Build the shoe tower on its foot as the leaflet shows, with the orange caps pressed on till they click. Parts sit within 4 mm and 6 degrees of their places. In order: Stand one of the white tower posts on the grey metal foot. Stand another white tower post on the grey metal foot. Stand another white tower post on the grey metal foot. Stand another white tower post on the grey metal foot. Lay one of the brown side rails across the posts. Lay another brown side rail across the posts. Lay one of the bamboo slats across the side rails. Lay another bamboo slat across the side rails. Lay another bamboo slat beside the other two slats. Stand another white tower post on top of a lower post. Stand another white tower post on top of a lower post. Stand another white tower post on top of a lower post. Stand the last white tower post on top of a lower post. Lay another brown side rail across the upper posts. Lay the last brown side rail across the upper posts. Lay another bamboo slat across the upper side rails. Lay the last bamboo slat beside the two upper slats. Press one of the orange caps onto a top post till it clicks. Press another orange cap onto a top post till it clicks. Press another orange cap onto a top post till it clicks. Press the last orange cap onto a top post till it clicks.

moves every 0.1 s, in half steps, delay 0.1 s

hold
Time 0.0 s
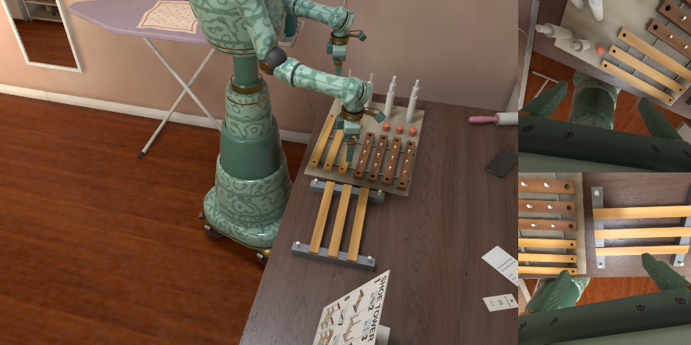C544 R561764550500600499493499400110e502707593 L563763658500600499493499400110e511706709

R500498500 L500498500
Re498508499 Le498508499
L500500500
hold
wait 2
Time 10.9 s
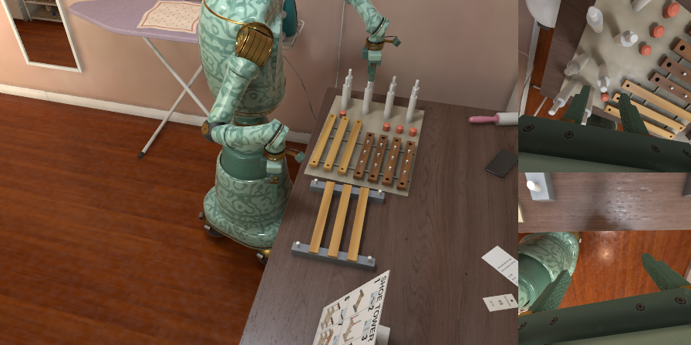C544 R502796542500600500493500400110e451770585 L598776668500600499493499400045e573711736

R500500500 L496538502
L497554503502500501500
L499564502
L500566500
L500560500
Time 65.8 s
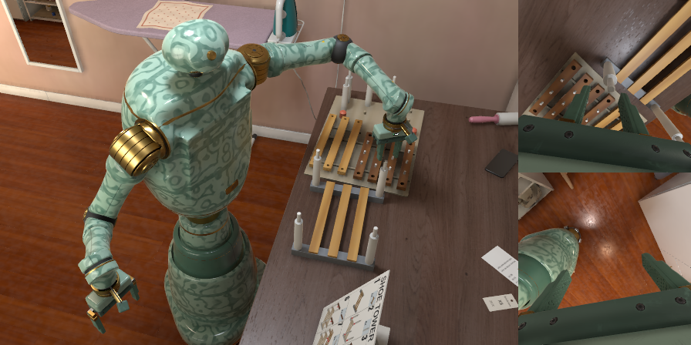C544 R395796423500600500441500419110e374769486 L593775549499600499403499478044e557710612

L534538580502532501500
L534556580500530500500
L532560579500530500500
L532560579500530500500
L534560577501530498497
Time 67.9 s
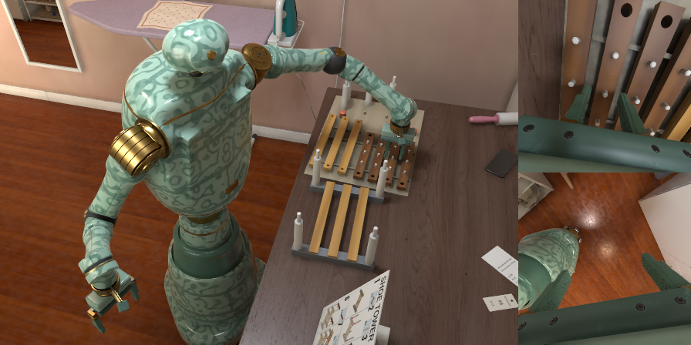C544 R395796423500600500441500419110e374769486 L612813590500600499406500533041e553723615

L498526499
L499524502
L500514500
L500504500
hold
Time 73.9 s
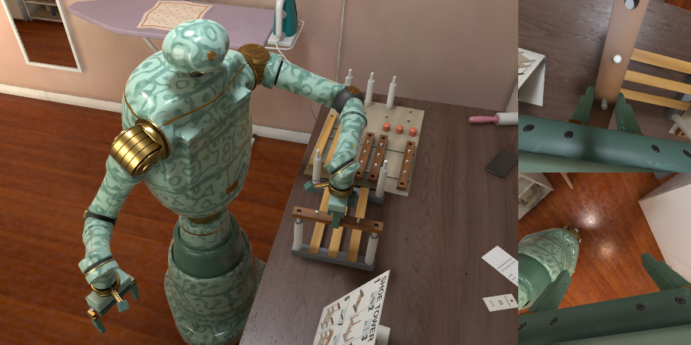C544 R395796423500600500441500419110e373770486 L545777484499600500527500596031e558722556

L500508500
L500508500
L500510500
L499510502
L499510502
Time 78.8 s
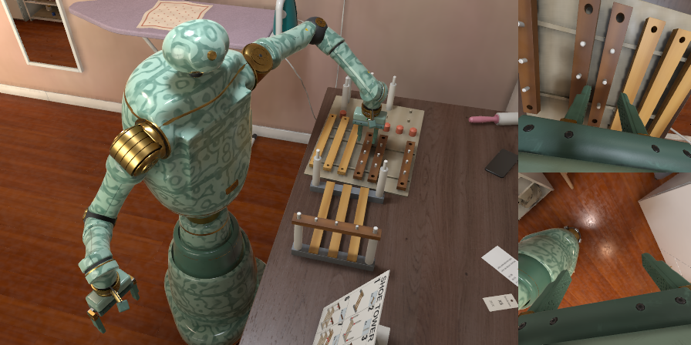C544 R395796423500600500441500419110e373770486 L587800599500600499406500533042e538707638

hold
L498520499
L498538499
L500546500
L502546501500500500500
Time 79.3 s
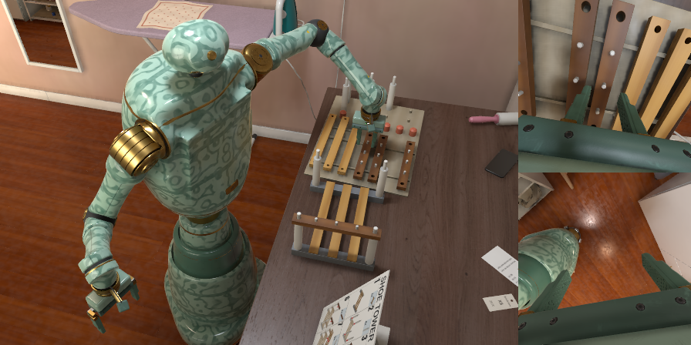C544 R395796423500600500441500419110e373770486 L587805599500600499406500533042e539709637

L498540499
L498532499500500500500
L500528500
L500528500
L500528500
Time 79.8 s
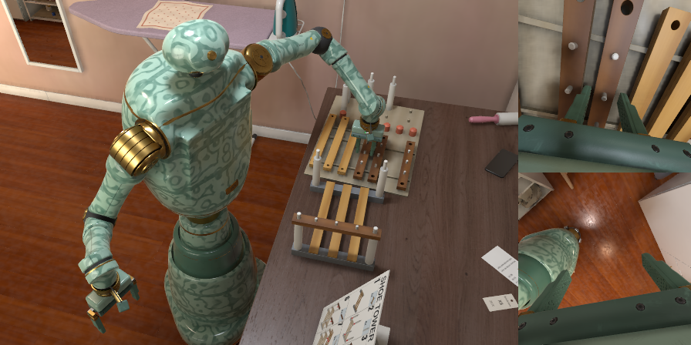C544 R395796423500600500441500419110e373769486 L587815599499600499406500533042e542714633

L500524500
L498514499
hold
hold
L499498502500500500460
L499498502500500500460
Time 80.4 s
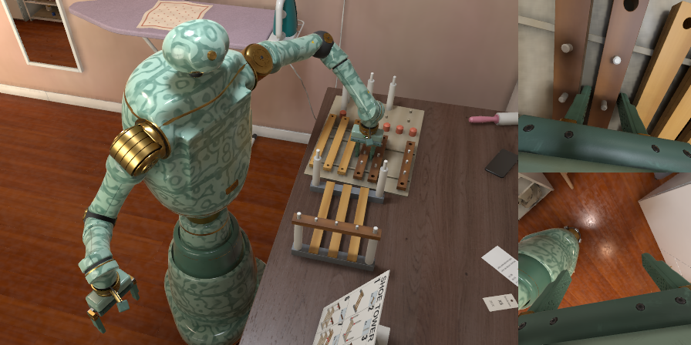C544 R395796423500600500441500419110e373769486 L587820599500600499406500533042e543717632

L500500500500500500467
hold
hold
hold
L500478500
L500452497500502500500
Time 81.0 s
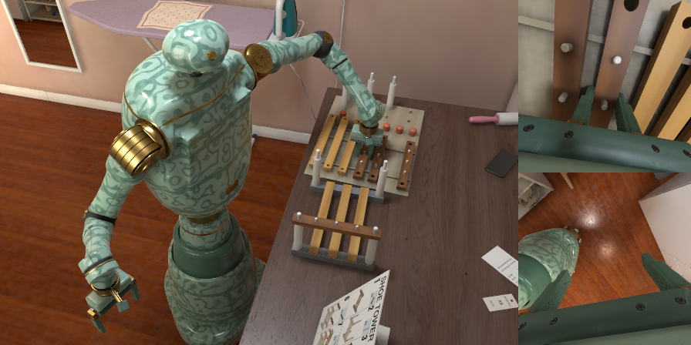C544 R395796423500600500441500419110e373770486 L587820599500600499406500533031e543717632

L492428485500516500500
L482416469500530500500
L477412453500544500500
L473412442500554503500
L472414438500558503500
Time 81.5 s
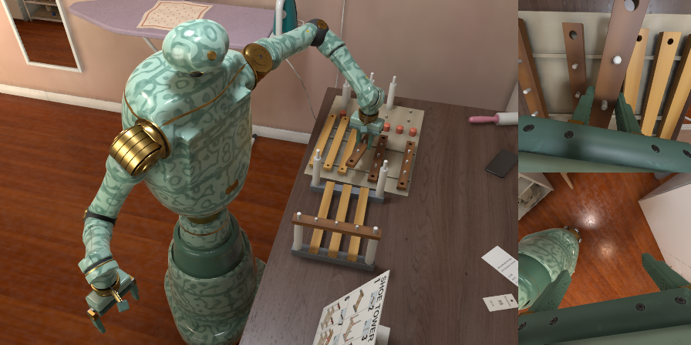C544 R395796423500600500441500419110e373770486 L583798591500600499417501556031e539708637

L470414437500558500500
L470414437500558500500
L470418437500560503500
L470432437500560503500
L469450436499560502500
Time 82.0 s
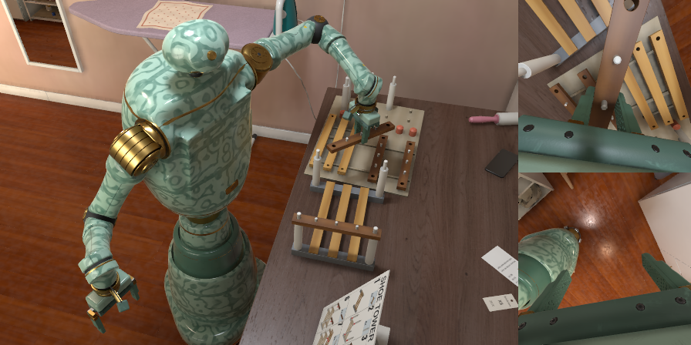C544 R395796423500600500441500419110e373770486 L576778576500600500454500589031e539706637

L469474436500560500500e529510470
L470492437500558500500
L473502442500552500500
L474506451499546502500
L482504463499536502500
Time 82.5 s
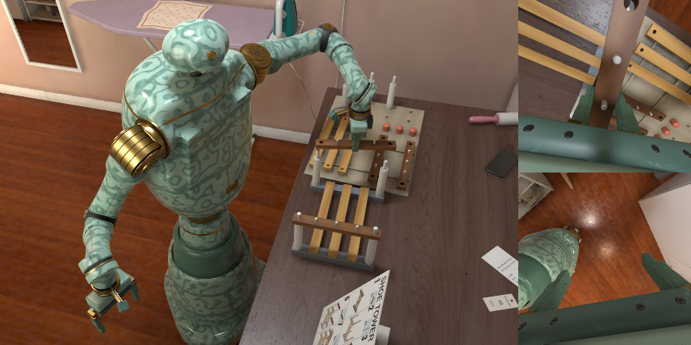C544 R395796423500600500441500419110e374769486 L567772558499600500511500599031e547709629

L487504475500524500500
L493502486498512499500
hold
hold
hold
hold
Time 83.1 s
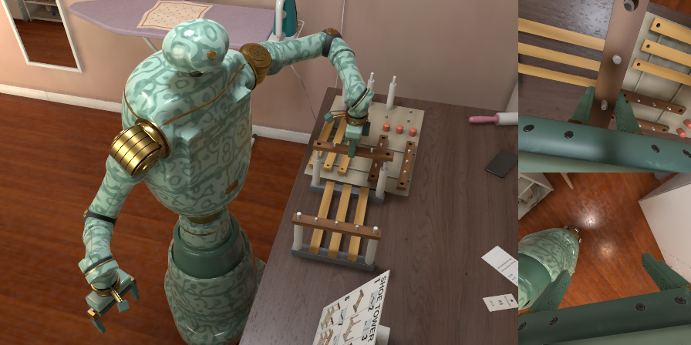C544 R395796423500600500441500419110e374769486 L565772554499600499527501596031e549711625

hold
L497502503502500501500
L496506502
L496510502
L496510502
L499508502
L500508500
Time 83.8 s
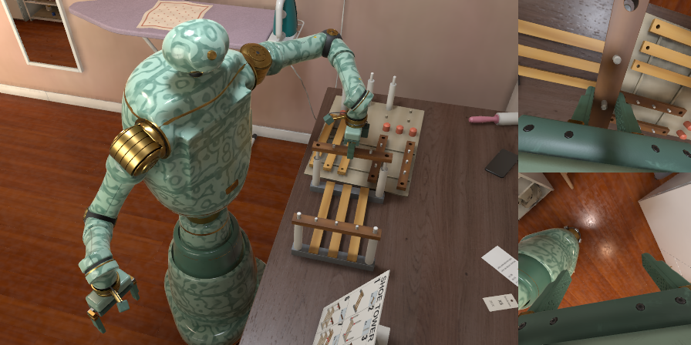C544 R395796423500600500441500419110e374769486 L564774554499600500527500596031e549712625

L500510500
L500510500
L499508502
L499508502
L500510500
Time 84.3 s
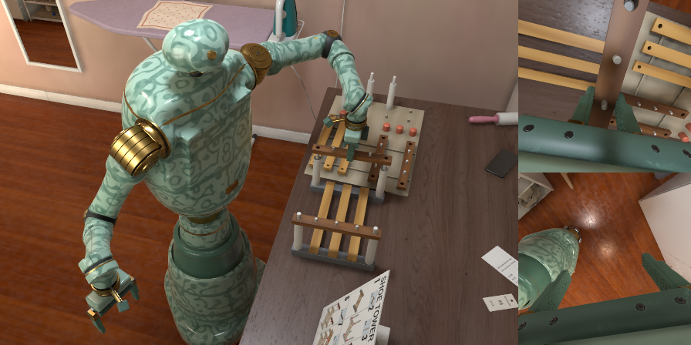C544 R395796423500600500441500419110e374769486 L564777554499600500527501596031e549713625

L500510500
L500510500
L499510502
L499508502
L500508500
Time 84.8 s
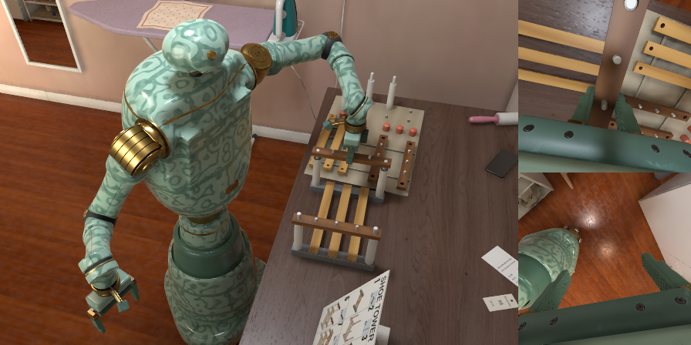C544 R395796423500600500441500419110e374769486 L564780554499600500527501596031e549714624

L500510500
L500510500
L498508499
L497508500
L499510502
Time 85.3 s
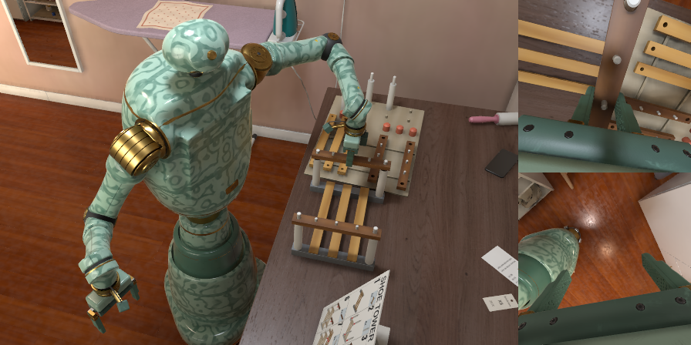C544 R395796423500600500441500419110e374769486 L564783554499600500527501596031e549715624

L500510500
hold
hold
L500498500
hold
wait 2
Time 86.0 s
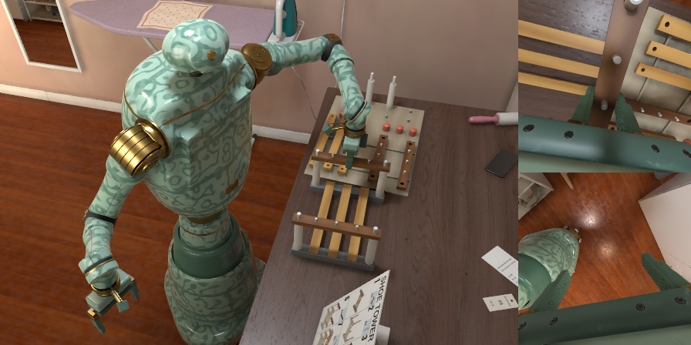C544 R395796423500600500441500419110e374769486 L564785554499600500527501596031e549715624

L500500500500500500513
hold
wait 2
L499498502
L499482502
L500462503500498500500
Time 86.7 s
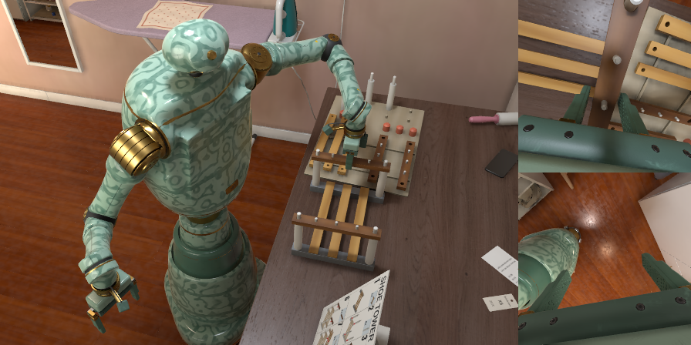C544 R395796423500600500441500419110e374769486 L564785554499600500527501596044e549715624

L503450518500486500500
L507444538500472500500
L510464559500458500500
L514492573502448501500
L514516578502444501500
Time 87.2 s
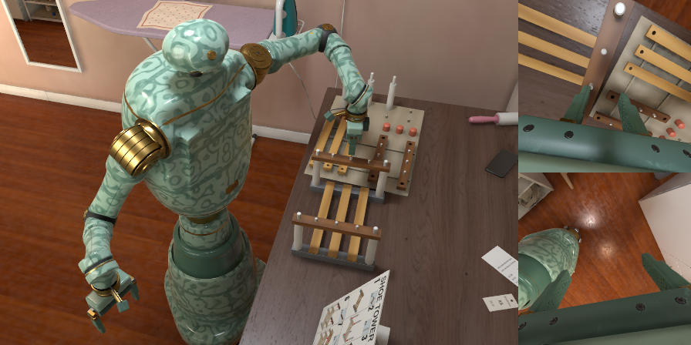C544 R395796423500600500441500419110e374769486 L565773562499600499507501600044e545709631

L516530580500442500500
L516536580501442498500
L514536581501442498500
L514538581500442500500
L516538580500442500500
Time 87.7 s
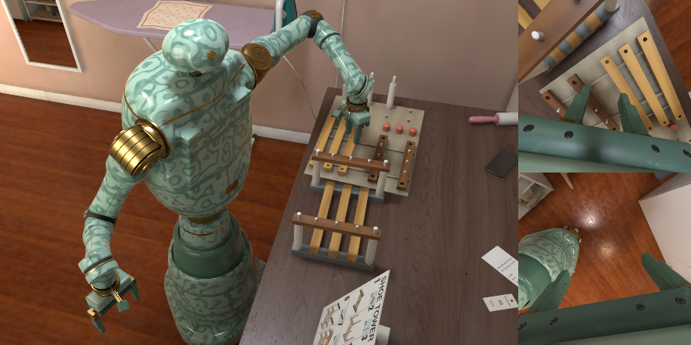C544 R395796423500600500441500419110e374769486 L569780581499600500459500591044e534702642

L516538580500442500500
L514538578500444500500
L512534574501448498500
L512530566501452498500
L509524550500462500500
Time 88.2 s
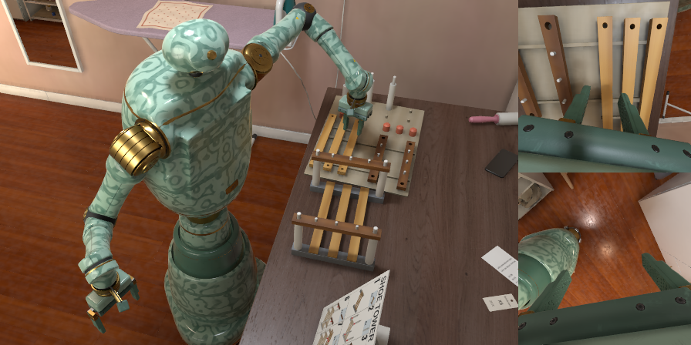C544 R395796423500600500441500419110e374769486 L574792605499600499415500553044e528697645

L507518535500474500500
L504508520501486498500
hold
L499500502500500500500
hold
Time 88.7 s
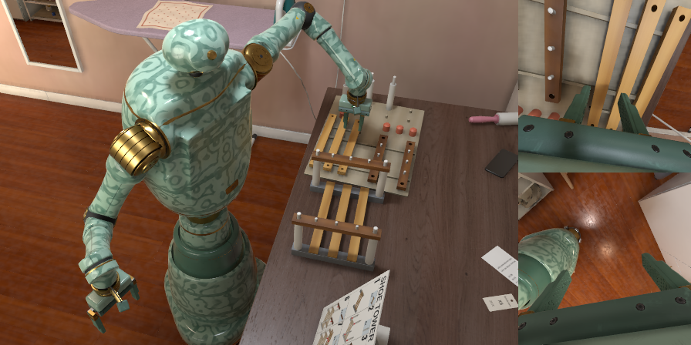C544 R395796423500600500441500419110e374769486 L576796613500600500405500533044e528697646

hold
L500514497
L500530497
L501544498
L500552500
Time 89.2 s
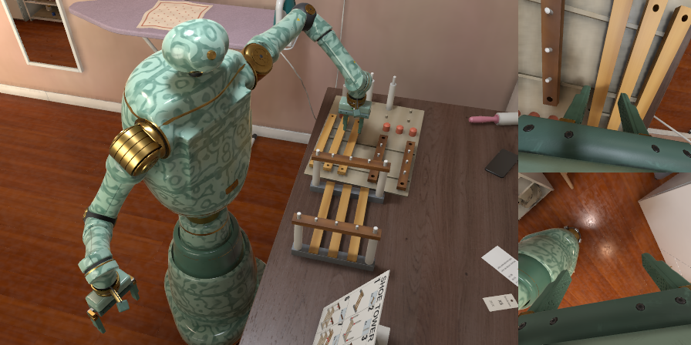C544 R395796423500600500441500419110e374769486 L575799613500600499406500533044e529698645

L500554500
L500550500500502500500
L500540497
L498530499500500500500
L499524502
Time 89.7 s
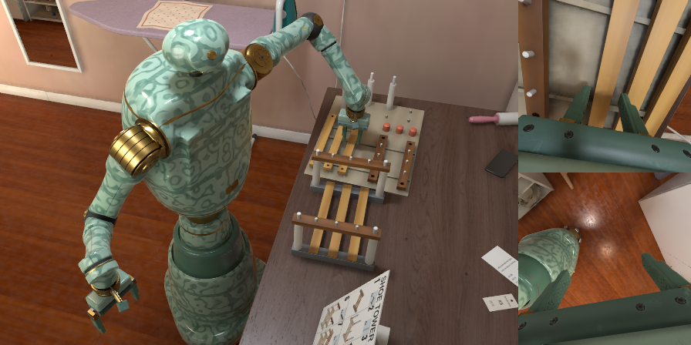C544 R395796423500600500441500419110e374769486 L576813612499600499406499534044e534705641

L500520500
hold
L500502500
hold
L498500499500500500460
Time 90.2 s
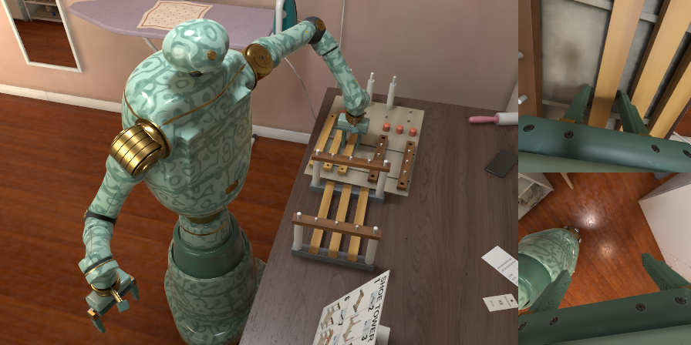C544 R395796423500600500441500419110e374769486 L576817613499600499406499533044e536708640

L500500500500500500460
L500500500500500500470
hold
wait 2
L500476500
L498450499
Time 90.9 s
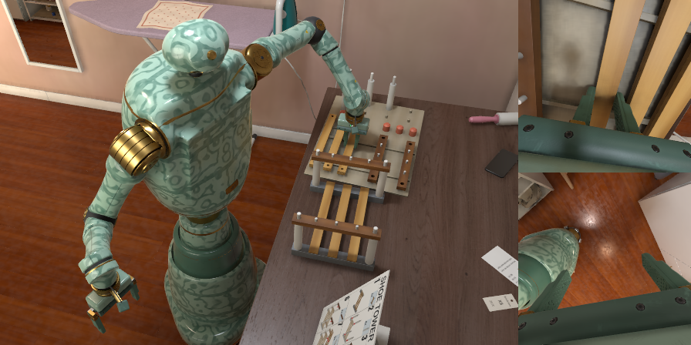C544 R395796423500600500441500419110e374769486 L576817613499600499406499533029e536708640

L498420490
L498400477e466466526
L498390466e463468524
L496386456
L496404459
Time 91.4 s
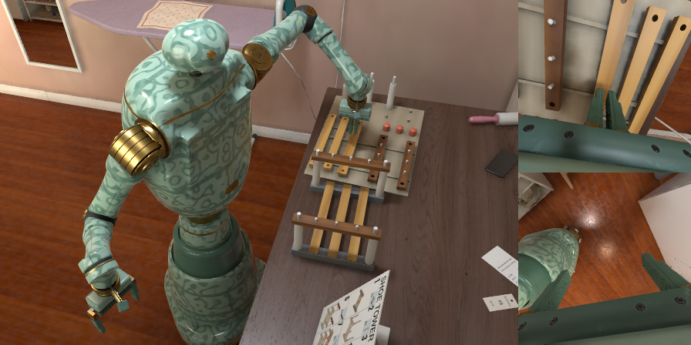C544 R395796423500600500441500419110e373769486 L575798609500600499406500533006e528699645

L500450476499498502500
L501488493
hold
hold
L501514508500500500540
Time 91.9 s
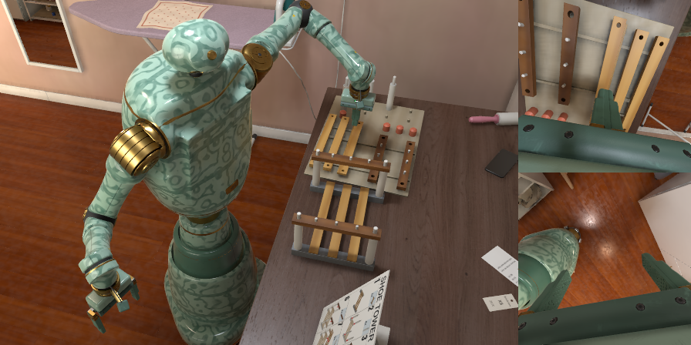C544 R395796423500600500441500419110e373769486 L575782603499600499405500532000e526696647

L501530520500500500540
L502544528500500500531
L505550531
L505544528
L501532520500502500500
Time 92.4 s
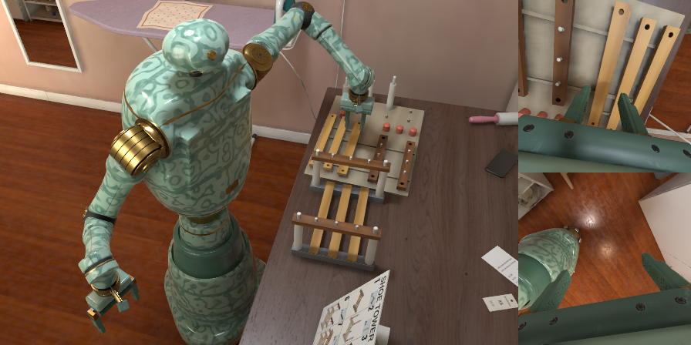C544 R395796423500600500441500419110e373769486 L576791608499600499405499532044e528697646

L501516511
hold
hold
hold
L500514500
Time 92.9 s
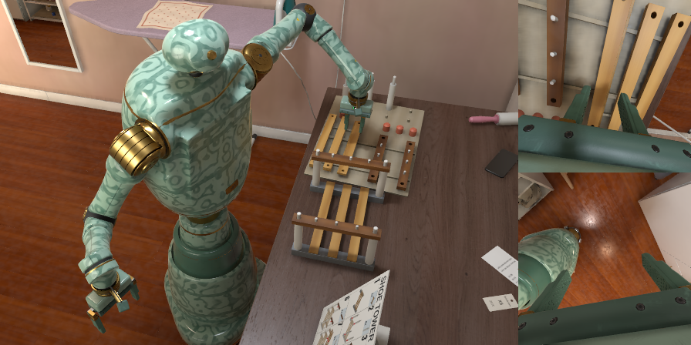C544 R395796423500600500441500419110e373769486 L576796611499600499406499533044e528698645

L500532500501500498500
L501546498
L500552497
L498552499
L500548500
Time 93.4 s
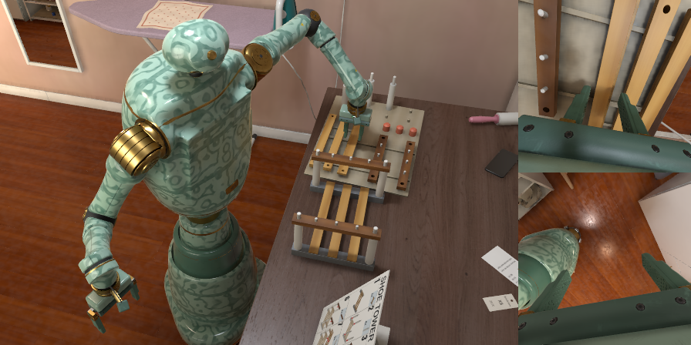C544 R395796423500600500441500419110e373769486 L576807610499600499406500533044e532702643

L502540501
L500532500
L498524499
L500518500
L500510500
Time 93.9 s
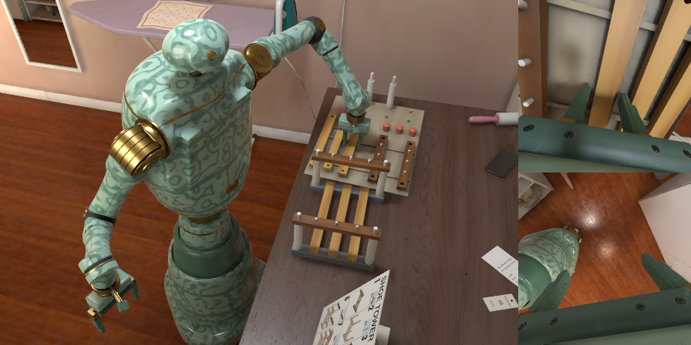C544 R395796423500600500441500419110e373769486 L576816610499600499406500533044e536707640

hold
hold
L500498500500500500460
L500500500500500500460
L500500500500500500460
L500500500500500500490
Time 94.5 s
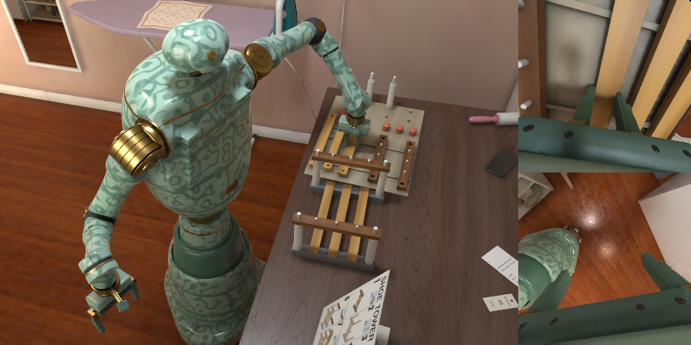C544 R395796423500600500441500419110e373769486 L576817610500600499406500533029e537708639

L500500500500500500490
L500500500500500500490
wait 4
L500476500
L498450499
L498422490
L496402480500500500500
L496390470500498500500
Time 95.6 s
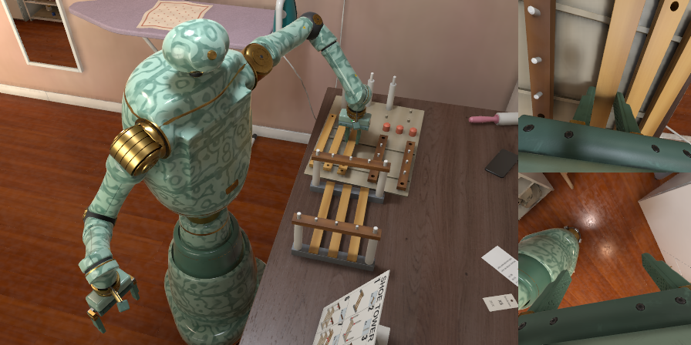C544 R395796423500600500441500419110e373769486 L576807610500600500406500533029e533703642

L496384462e471476518
L497384452
L496394444
L494428418499498502500
L492464390
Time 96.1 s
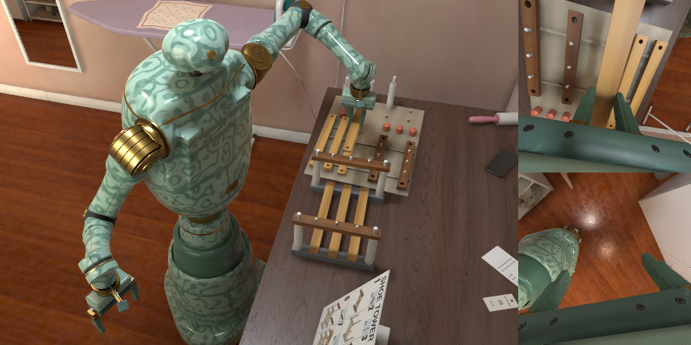C544 R395796423500600500441499419110e373769486 L575777598501600500405501532029e526696646

L493486374502498501500
L494496373500498500500
L491500373
L490500375497496500500
L491498376e565542403
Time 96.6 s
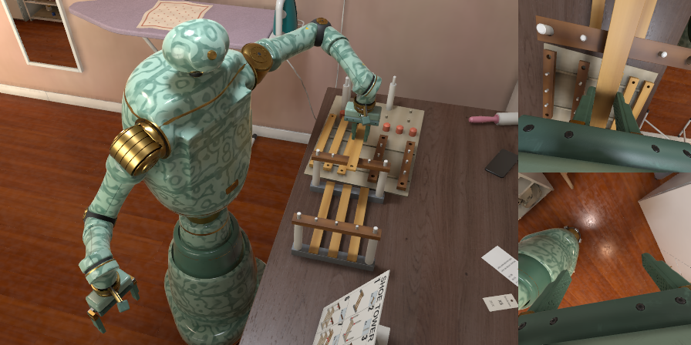C544 R395796423500600500441500419110e373769486 L573772566500600500405500531029e544708632

L493498374500498500500
L493498374500498500500
L490500377498498499500
L491500386498498499500
L493502398498498499500
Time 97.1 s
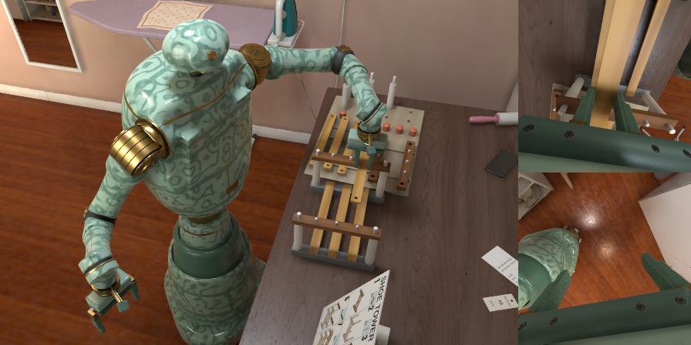C544 R395796423500600500441500419110e373769486 L571772532500600500404499528029e559718604

L493510425
L495518454
L499512480
L500504494
hold
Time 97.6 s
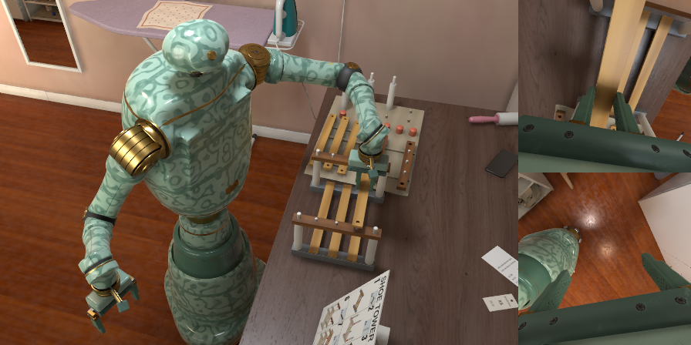C544 R395796423500600500441500419110e373769486 L569775514500600500404500527029e562721587

L499500502500498500500
hold
hold
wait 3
L500498503
hold
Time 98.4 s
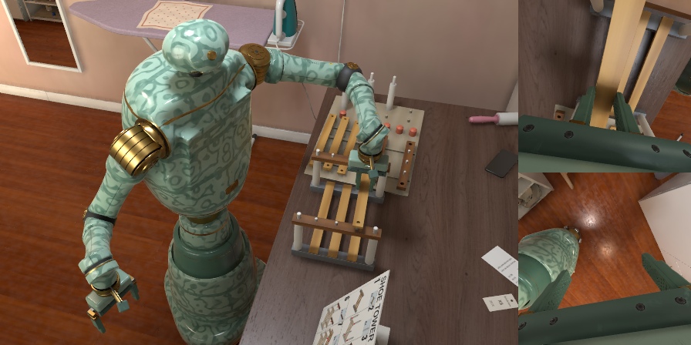C544 R395796423500600500441500419110e373769486 L569775514500600500404500526029e562721587

hold
L500500500
hold
L500502500
L498504499500502503500
L497508500
L497510500
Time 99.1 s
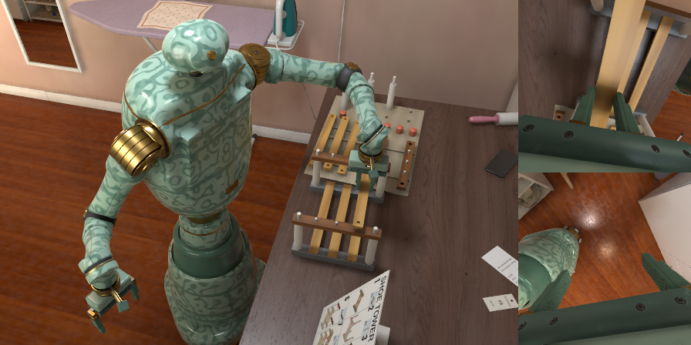C544 R395796423500600500441500419110e373769486 L569775515500600500404500526029e562721587

L500510500
L500508500
L500508500
L498510499
L498510499
